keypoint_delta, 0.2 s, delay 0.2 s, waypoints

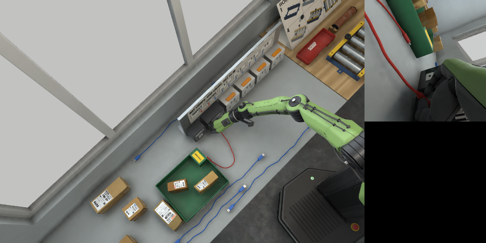R -73 1589 531, -50 82 27, -72 -22 -66, 1, tips 20 33 108, 19 54 106, 7 45 62, -10 43 56. Base. Camera 1621, -14 93 33, 99 15 0

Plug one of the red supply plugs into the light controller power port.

R497497496503500501509504507t499523485i504483490m500500501r500500500 B500500499
